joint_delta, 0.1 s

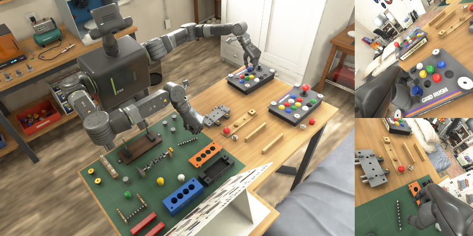R joints 102 9 -87 92 75 -80 55, 474 85 897, -21 -12 -97, 84 48 -24, 19, tips 14 23 124, 15 71 126, 6 43 74, -10 41 66, -22 39 60. L joints 127 113 -105 91 93 -67 -22, 337 645 873, 1 0 -100, -100 0 -1, 12, tips 15 -28 124, 15 -65 126, 7 -45 65, -10 -41 57, -22 -41 52. Torso joints 195. Base. Camera 1076 -390 1735, -59 40 -70, 64 77 -10

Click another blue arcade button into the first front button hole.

R501500500500500499500499t500501500i500499501m500500500r500500500l500501500 L518506489501493494498488t501491498i502509498m500500500r500500500l500500500 B500500500
